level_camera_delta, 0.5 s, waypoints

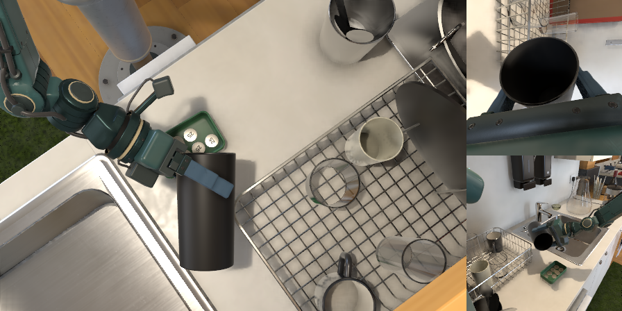R -37 753 42, 79 43 -44, 42 -90 -13, 84. Camera 1826, 0 99 11, 100 0 0

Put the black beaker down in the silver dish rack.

R554435476565520482490
